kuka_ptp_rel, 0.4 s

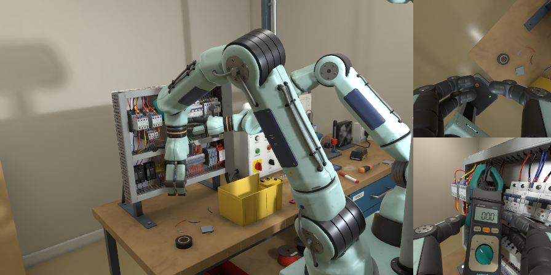R joints -41 44 -27 95 124 50 -72, 774 165 383, 68 73 -7, 74 -68 3, 69, tips 0 -45 176, 15 48 178, -15 46 178. L joints -5 8 -9 106 -43 77 121, 495 349 260, 2 2 -100, 74 -67 0, 24, tips 0 24 159, 15 -22 160, -15 -23 160. Torso joints 473. Camera -334 831 669, 79 -56 -25, -59 -80 -6

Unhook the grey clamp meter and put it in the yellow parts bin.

R: PTP_REL {A1 -0.03, A2 -0.09, A3 0.00, A4 0.03, A5 -0.07, A6 -0.05, A7 0.05}
R: GRIP(42.5)
R: SET_thumb({thumb_x 0.0, thumb_y 6.9, thumb_z -1.6})
R: SET_index({index_x 0.0, index_y -11.1, index_z -1.9})
R: SET_middle({middle_x 0.0, middle_y -9.7, middle_z -1.8})
L: PTP_REL {A1 0.04, A2 -0.09, A3 -0.03, A4 0.08, A5 0.02, A6 -0.05, A7 -0.03}
L: GRIP(24.2)
